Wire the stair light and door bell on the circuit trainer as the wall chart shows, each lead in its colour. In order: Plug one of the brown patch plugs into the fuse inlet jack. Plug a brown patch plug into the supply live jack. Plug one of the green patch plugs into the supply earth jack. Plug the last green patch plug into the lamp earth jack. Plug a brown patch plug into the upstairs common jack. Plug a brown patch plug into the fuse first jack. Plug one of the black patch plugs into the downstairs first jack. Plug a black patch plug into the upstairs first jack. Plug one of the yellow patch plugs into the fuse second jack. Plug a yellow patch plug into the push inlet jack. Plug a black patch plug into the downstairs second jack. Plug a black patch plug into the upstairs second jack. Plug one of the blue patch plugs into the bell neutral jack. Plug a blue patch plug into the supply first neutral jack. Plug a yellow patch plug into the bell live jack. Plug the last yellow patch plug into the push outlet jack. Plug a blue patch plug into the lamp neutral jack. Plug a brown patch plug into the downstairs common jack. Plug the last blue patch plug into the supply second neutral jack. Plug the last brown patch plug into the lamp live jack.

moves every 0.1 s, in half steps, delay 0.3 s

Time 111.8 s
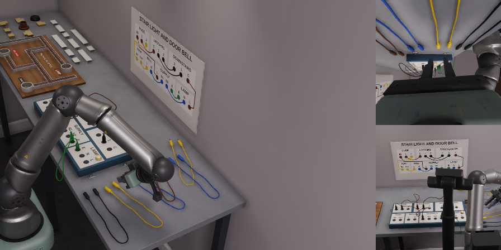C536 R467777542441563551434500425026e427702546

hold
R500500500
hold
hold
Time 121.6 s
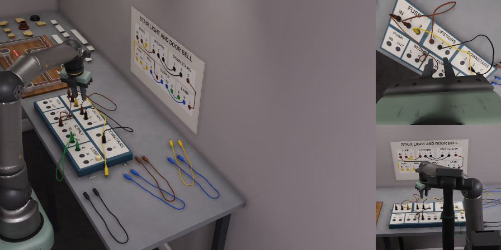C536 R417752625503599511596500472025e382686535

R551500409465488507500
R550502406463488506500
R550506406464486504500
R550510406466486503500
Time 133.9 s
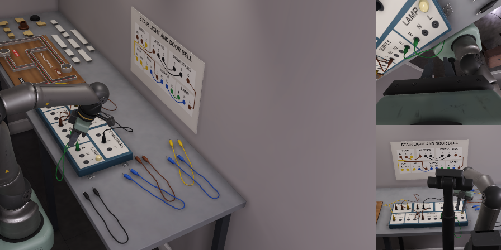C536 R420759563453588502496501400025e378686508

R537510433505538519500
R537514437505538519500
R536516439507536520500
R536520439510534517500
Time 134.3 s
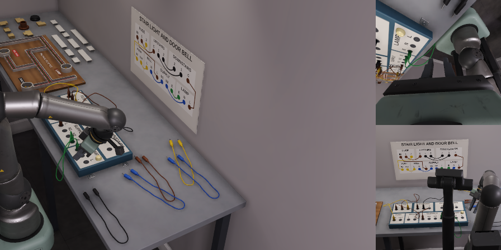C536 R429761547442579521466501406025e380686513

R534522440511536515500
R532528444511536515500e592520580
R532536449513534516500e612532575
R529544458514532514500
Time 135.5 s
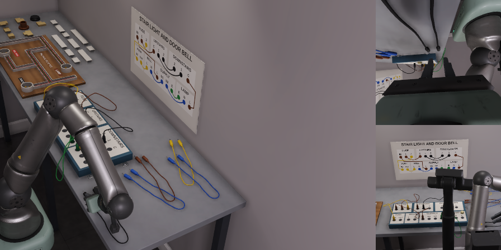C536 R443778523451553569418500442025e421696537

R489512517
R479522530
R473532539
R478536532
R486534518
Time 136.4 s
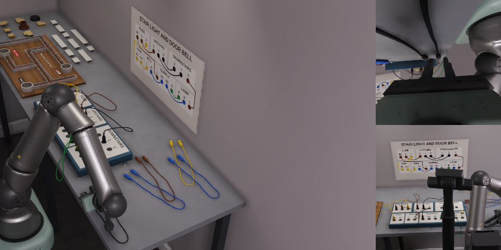C536 R437787532451553569418500442025e419696541

R500500500500500500475
hold
hold
hold
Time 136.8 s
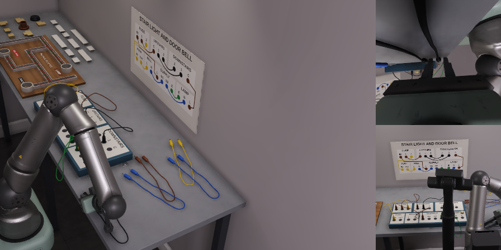C536 R437788532451553569418500442025e420697541

hold
hold
R500486500497496497500
R499470502493490495500
R498454504488482488500
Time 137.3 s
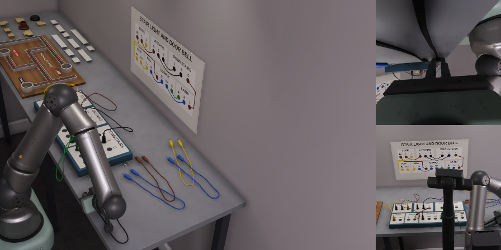C536 R437788532451553569418500442011e420697541

R499444508481472483500
R496436516480466481500
R497436523481464479500
R496440531482462475500
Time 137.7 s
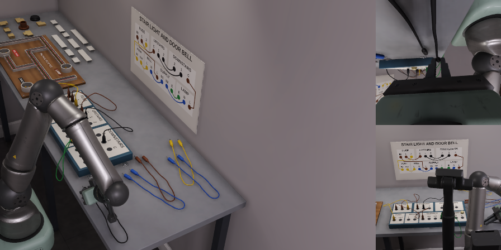C536 R437779533447564556427500431011e403690536

R496446540483464473500
R497452549484464472500
R498458558486462470500
R497466568489460469500
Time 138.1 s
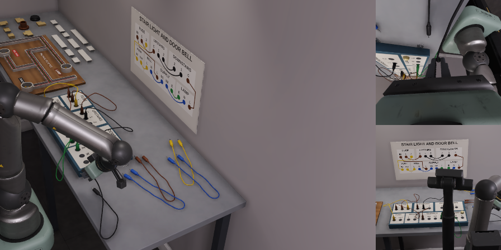C536 R436766540448580530449500414011e383686514

R496476572490460468500
R496486576493458465500
R497492579498458464500
R497496579499458465500
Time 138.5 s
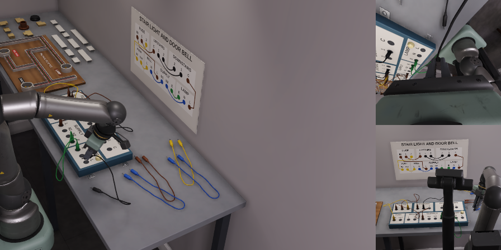C536 R435758556467594506482500402011e379686507

R497500579502458464500
R499504580504460465500e508498501
R499504580508460466500
R499508580510458465500
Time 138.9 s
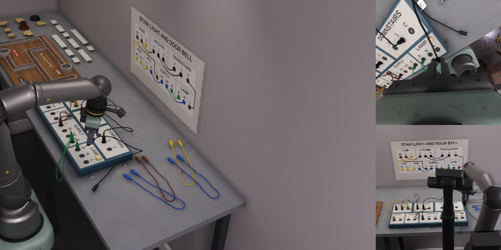C536 R435757571490599499510500401011e379686507

R500510578513458464500
R500516578516458468500
R500522578519458469500
R501534574521458470500
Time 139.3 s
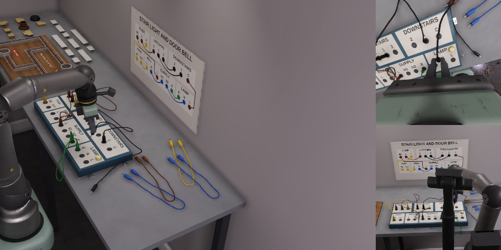C536 R434759591519598509545500411011e380686508

R502542564522460473500
R501546544522466479500
R501542522517474485500
R501530507510484491500
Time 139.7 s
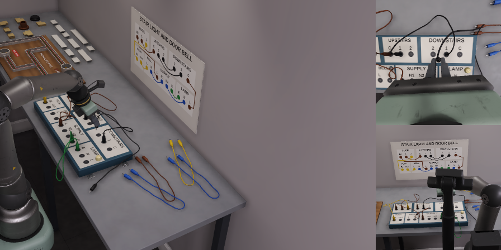C536 R434766606532590529568500426011e380686510

R502518501
hold
hold
hold
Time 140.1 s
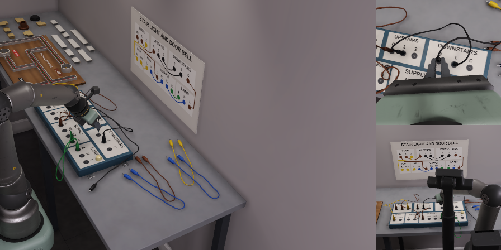C536 R434772609534585541577500436011e380686510

hold
R498504499
R499510497
R499516497
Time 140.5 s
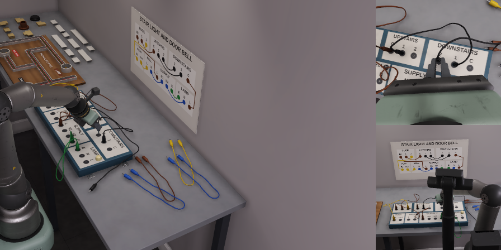C536 R435773609534585541577500436011e380686510

R500516500
R500518500
R500518500
R500524500
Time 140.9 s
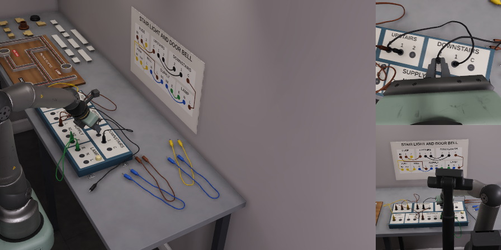C536 R434775609534585541577500436011e380686511

R500528500
R500526500
hold
R500512500
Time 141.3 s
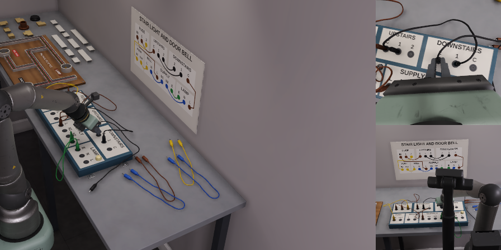C536 R434778609535584542577500436011e380685513

R498504499
hold
R498502499
hold
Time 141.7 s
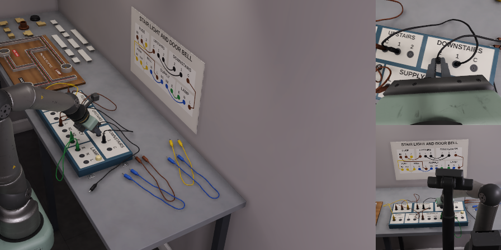C536 R434778609534584541577500436011e380686512

hold
R498502499499500502514
hold
R500502500
hold
R497494497
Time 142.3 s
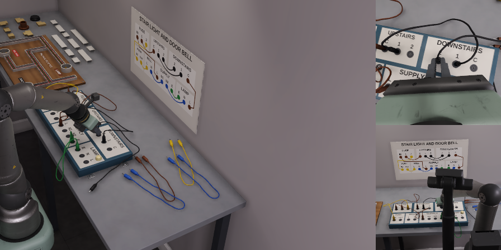C536 R434778608534585541577500436025e380685513

R490486487
R490474476495500502500
R493460469488500508500e509508458
R502452464480500516500
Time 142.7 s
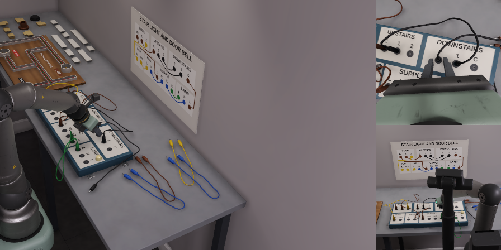C536 R434778608534585541577500436025e380686510

R513456458473502523500
R522466448466502529500
R525474435460502533500
R526482422457502536500
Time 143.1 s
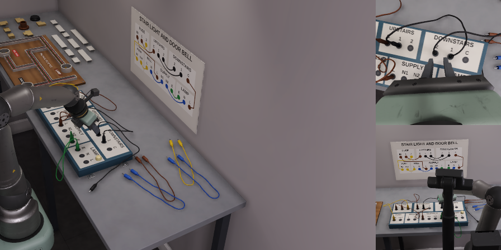C536 R433769600526591531577500436025e382687505

R527490414453502539500
R528494408450502542500
R528500403448502546500
R526508402448502546500
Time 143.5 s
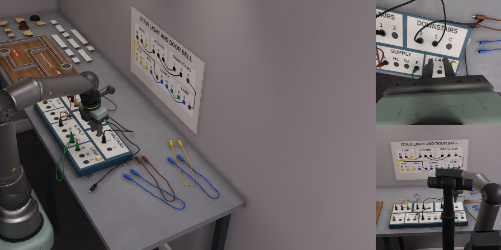C536 R439764585502600502576500435025e384685517

R524518406447502545500
R521532418449502544500
R519548434455502540500e559552629
R513552453462502534500
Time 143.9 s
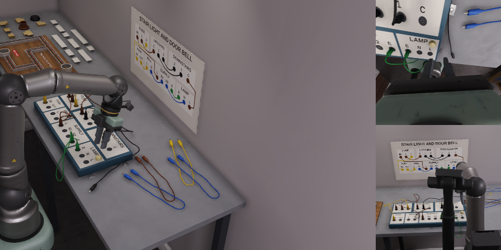C536 R445765562465585461575501434025e389688543

R506548474469500526500
R505536489478500517500
R502522496488500508500
R501512498
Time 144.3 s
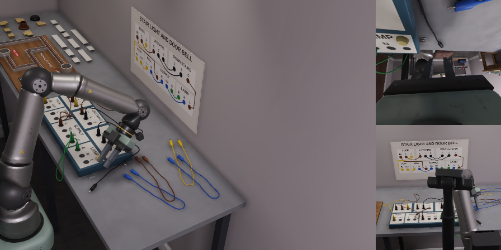C536 R447774552446561442574501433025e401699567

hold
R500500500500500500500
hold
hold
